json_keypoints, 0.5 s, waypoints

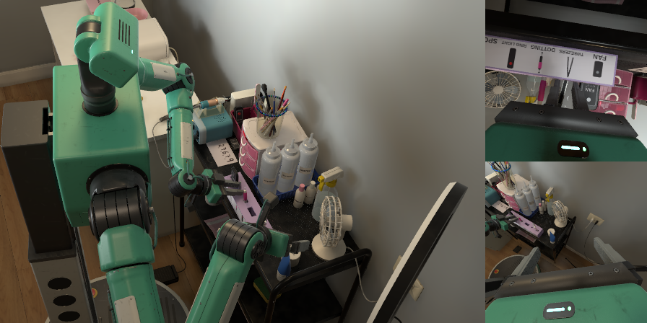R 420 -318 461, 60 43 -67, 73 -63 25, 110. L 450 160 71, 90 12 -42, -13 99 1, 24. Base. Camera 91 -1035 1527, 20 66 -73, 97 -21 8
{"right": {"points": [347.6, -369.9, 542.2, 371.9, -277.1, 445.1, 467.3, -359.3, 477.4]}, "left": {"points": [341.9, 145.1, 121.4, 446.8, 182.0, 71.1, 452.6, 138.2, 70.5]}, "base": [0.0, 0.0, 0.000]}

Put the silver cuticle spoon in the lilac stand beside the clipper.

{"right": {"points": [347.6, -369.4, 542.4, 371.9, -276.7, 445.2, 467.3, -358.9, 477.6]}, "left": {"points": [316.9, 145.6, 137.5, 421.3, 182.1, 86.1, 427.0, 139.0, 85.5]}, "base": [-0.1, 0.1, 0.000]}
